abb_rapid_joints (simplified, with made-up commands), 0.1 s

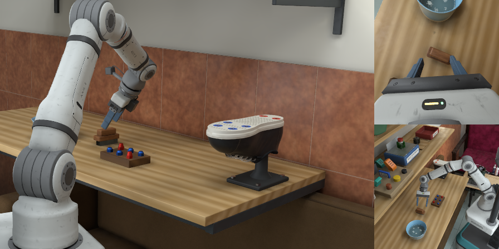R joints -41 29 90 38 58 69, 435 484 84, -24 49 -84, 77 63 14, 67. Torso joints 321. Base. Camera -330 -1206 478, 52 83 -21, 85 -52 4
MoveAbsJ [-41.2,29.4,90.1,38.4,57.9,69.3], v10, fine, tool0;
g_MoveTo 67.5;
Set_torso [320.7];
Set_base [0.0,0.0,0.0];

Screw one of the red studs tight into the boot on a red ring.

MoveAbsJ [-40.9,28.4,90.1,34.8,60.8,62.7], v150, fine, tool0;
g_MoveTo 29.5;
